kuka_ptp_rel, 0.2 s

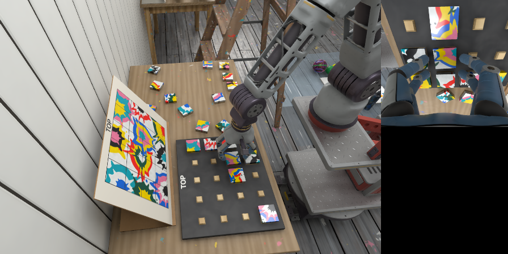R joints -18 25 125 0 29 18, 710 132 57, 1 0 -100, 100 0 1, 59, tips 18 -38 146, 18 37 147, -18 38 146, -18 -40 147. Torso joints 386. Camera 896 555 746, -5 -62 -78, -100 9 -1

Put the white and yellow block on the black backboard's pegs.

PTP_REL {A1 4.00, A2 -2.41, A3 2.35, A4 0.10, A5 0.07, A6 -3.86}
GRIP(59.6)
SET_ring({ring_x 0.0, ring_y 1.4, ring_z 0.1})
